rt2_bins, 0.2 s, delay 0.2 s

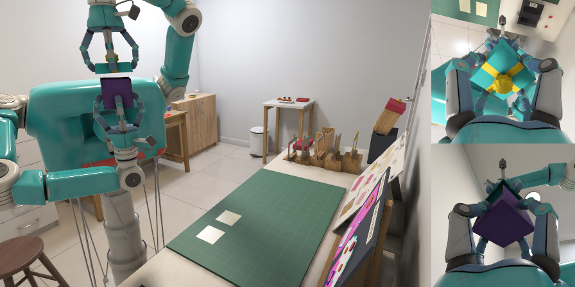R 362 0 482, 0 0 100, -99 15 0, 60, tips 0 -37 123, 40 0 123, 0 37 124, -39 0 124. L 360 2 561, 1 0 -100, 98 -18 1, 74, tips 0 45 123, 45 0 123, 0 -43 123, -43 0 123. Camera 1042 -125 579, -81 48 -33, 52 85 -4

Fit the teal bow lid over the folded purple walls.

0 128 128 128 128 128 128 136 128 128 128 128 128 128 128 128 128 128 128 128 129 128 125 123 132 130 134 128 128 128 128 128 128 129 128 128 128 128 128
